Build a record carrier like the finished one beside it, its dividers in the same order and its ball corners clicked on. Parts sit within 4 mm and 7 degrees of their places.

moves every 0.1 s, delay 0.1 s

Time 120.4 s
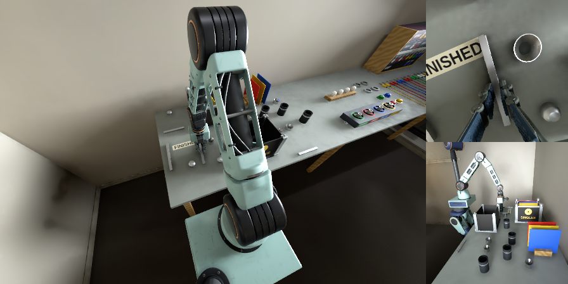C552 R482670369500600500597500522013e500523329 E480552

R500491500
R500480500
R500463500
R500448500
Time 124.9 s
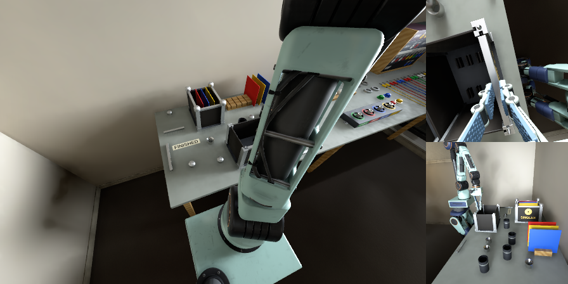C552 R559630354500600500534499406013e527502295 E480552

hold
hold
hold
R500499500
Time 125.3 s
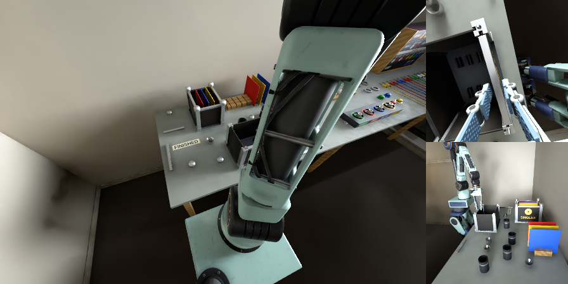C552 R559630353499600499534500406025e527502296 E480552

R500492500
R501483500
R504471500
R510465502500500500511
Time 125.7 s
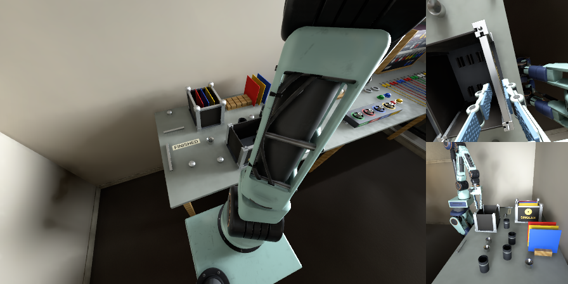C552 R559625353499600500534500406025e526501291 E480552

R524474505
R539490508
R550505510
R554512510
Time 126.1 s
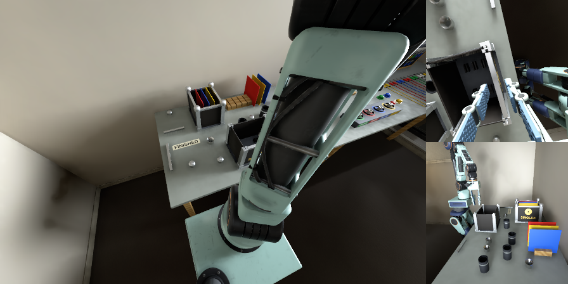C552 R572617356499600500534500406036e530503296 E480552

R555515510500500499500e525515533
R556515511
R556515511
R556516511
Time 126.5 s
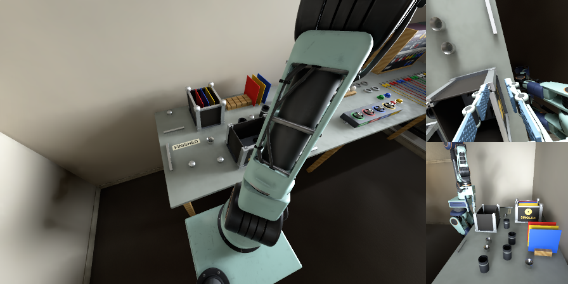C552 R595623361499600499534500406036e541511310 E480552

R556516511
R556515511
R555515511
R553518510
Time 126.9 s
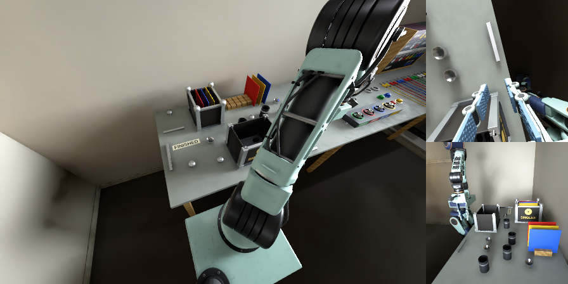C552 R623630366499600499534500406036e557524321 E480552

R546528509
R536538508
R521546505
R508547502501500498500
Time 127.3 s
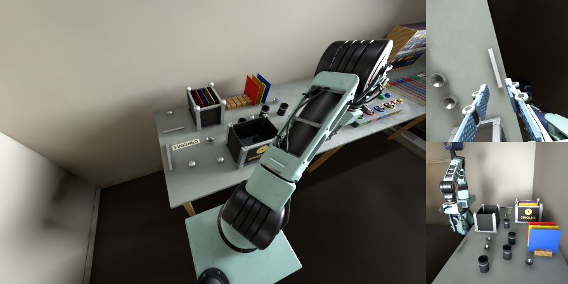C552 R638646368498600499534500406036e571539327 E480552

R501538501
R499524501
R499510501
R499503500
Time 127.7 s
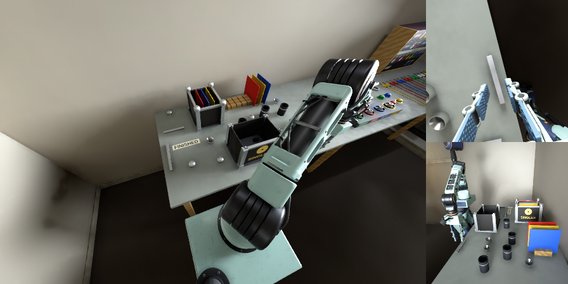C552 R639657369500600500534500406036e573544329 E480552

hold
hold
R499506501
R499513501
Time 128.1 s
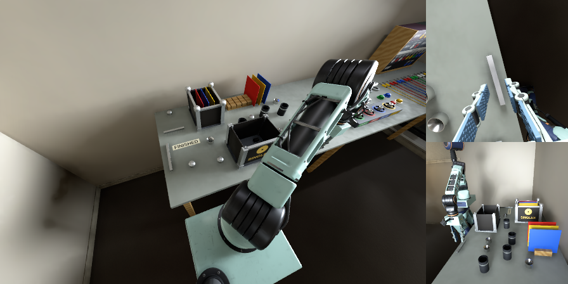C552 R639658369500600500534500406036e573544330 E480552

R498523501
R498527501
R499522501
R500514501
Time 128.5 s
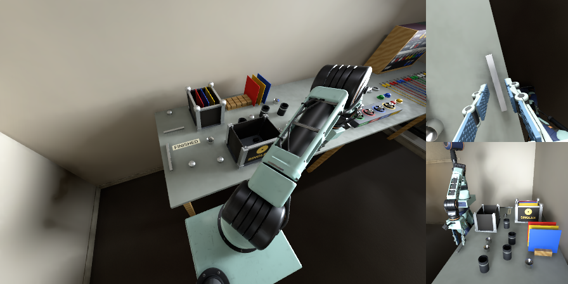C552 R638668369500600500534500406036e574549332 E480552

R500507500
hold
hold
R500499500500500500464
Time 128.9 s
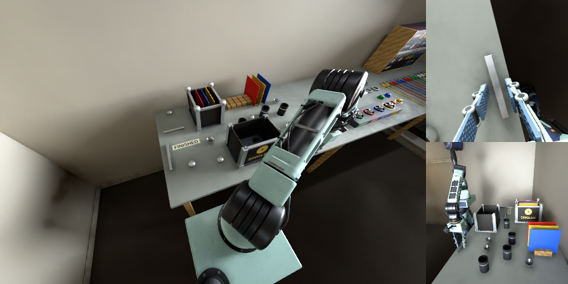C552 R638670369500600500534500406036e575550332 E480552

hold
hold
hold
hold
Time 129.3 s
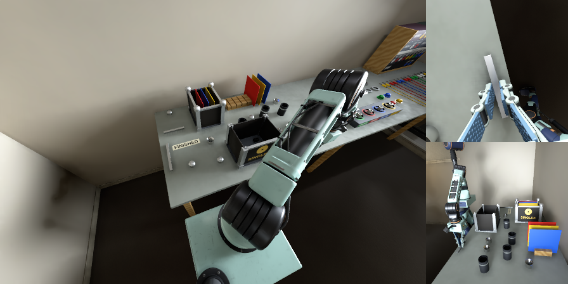C552 R638670369500600500534500406013e575550332 E480552

hold
R500499500
R500491500
R500480500
R500464500
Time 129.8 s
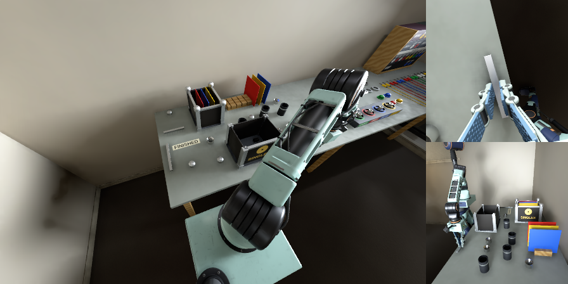C552 R638667369500600500534500406013e574548331 E480552

R499450500
R499441500500499501500
R498441502500497501500
R492453507500491500500
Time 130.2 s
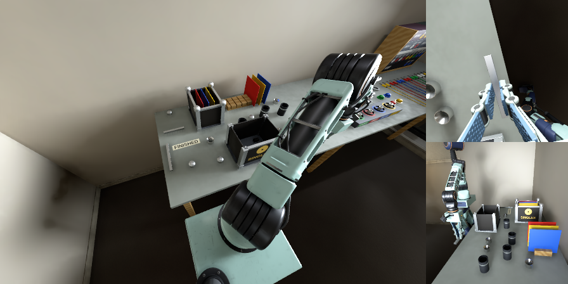C552 R638645370500600501535500406013e569537326 E480552

R487466512499486500500
R487483512499487500500
R491493511500489500500
R488497511500487501500
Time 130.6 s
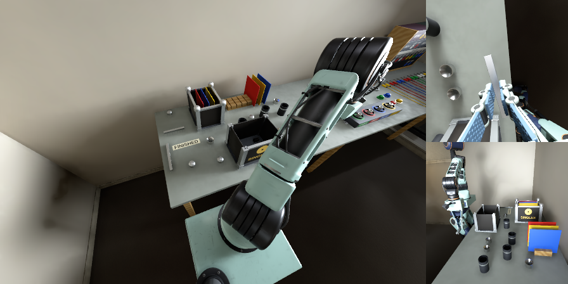C552 R633632374500600500553500415013e565532325 E480552

R482496514500482500500
R472495519500473500500
R462493521500465500500
R455492518500461500500
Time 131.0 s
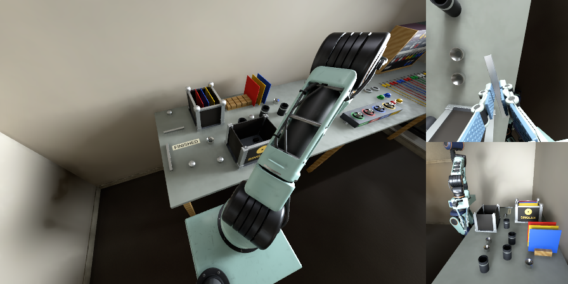C552 R623630381500600500577500436013e560529325 E480552

R449491514500460500500
R444491506500459500500
R442491500500459500500
R446492495499464500500
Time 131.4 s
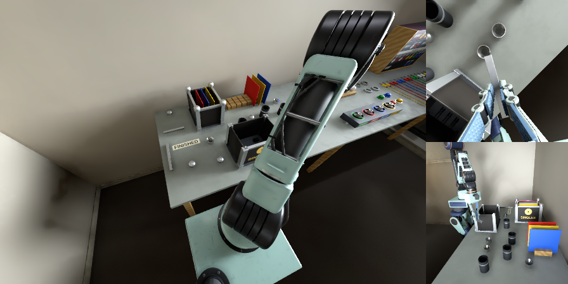C552 R598626385500600501600500500013e550519320 E480552

R454493493499471501500
R469496495499480501500
R481497497500487501500
R491499499500494501500
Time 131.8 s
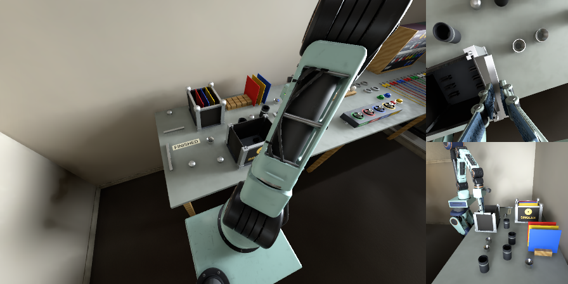C552 R583624383500600500594500533013e545514314 E480552

hold
hold
hold
R495500498503500501500
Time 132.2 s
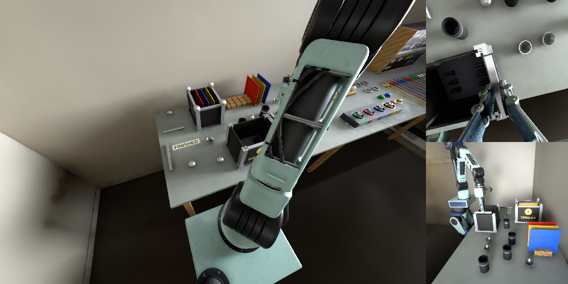C552 R582624383499600500594501534013e545514314 E480552

R491501497505500502500
R492501497504500501500
R494503499
R497505500
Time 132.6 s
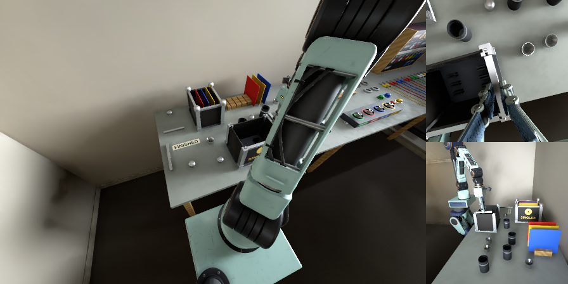C552 R579625382498600505594500534013e544511311 E480552

R499506500
R500505499
R501504499
R501502498
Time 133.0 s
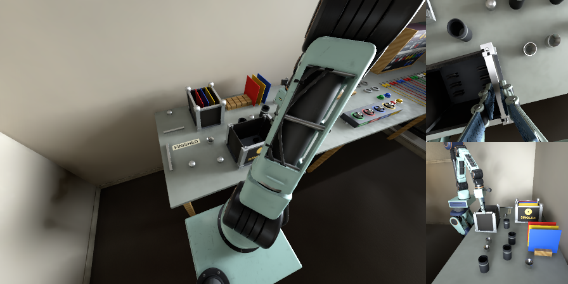C552 R578627382498600505594500534013e544512312 E480552

R501502498
R500503499498500499500
R500505500496500498500
R500507501495500499500
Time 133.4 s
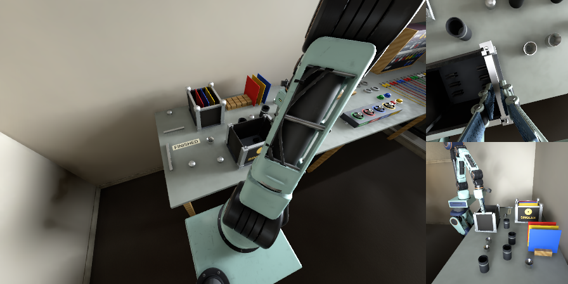C552 R579628382499600503594500534013e544513313 E480552

R500507502497500499500
hold
hold
R499500500
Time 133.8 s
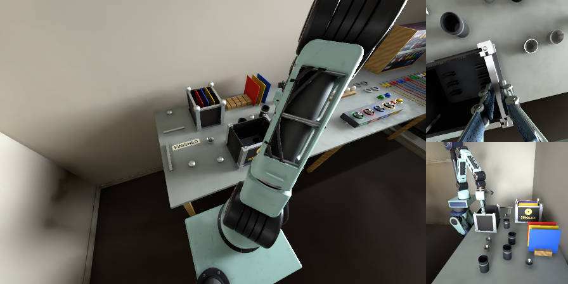C552 R579630382500600500594500535013e544514316 E480552

hold
hold
hold
R500500500499500500512
hold
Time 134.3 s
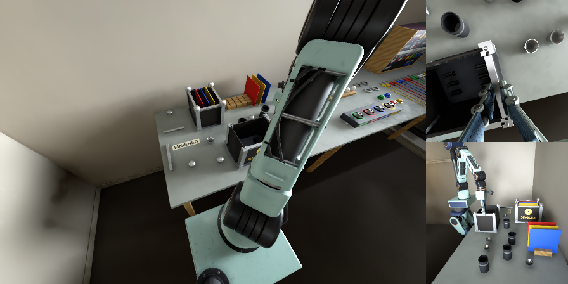C552 R578630382500600499594500535014e544514316 E480552

R500500500500500500500
hold
R500496500
R500488500
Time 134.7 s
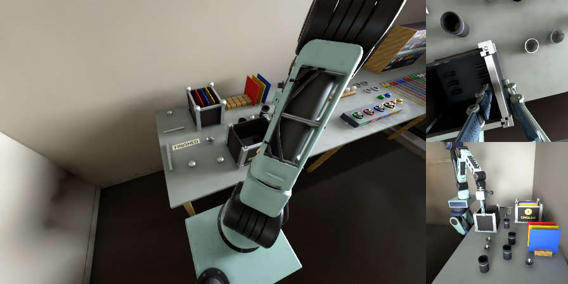C552 R578630382500600499594500535025e544514316 E480552

R497476501500499500500
R491464501500497500500
R477464504500493500511
R460477507500488500500
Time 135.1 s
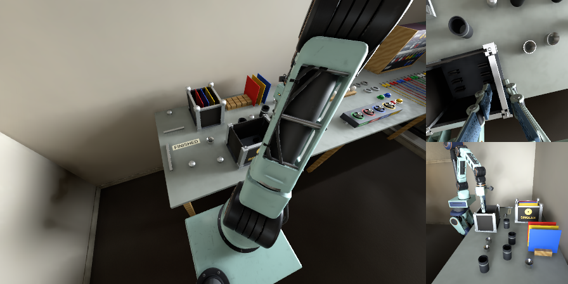C552 R574617383500600500592500539027e540510310 E480552

R448491510499484500500
R443498511499482500500
R440500512500481500500
R441501511500481500500
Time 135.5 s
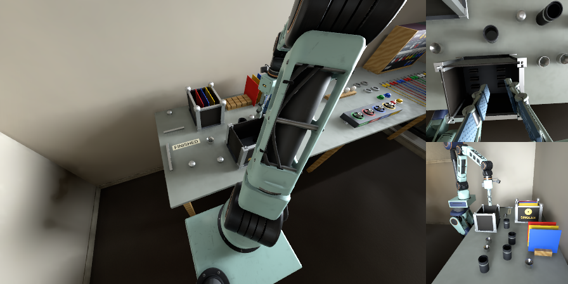C552 R549614388501600499578500562036e532508309 E480552

R442500511500481501500
R440501512500481501500
R440500512500482501500
R440500511500482500500
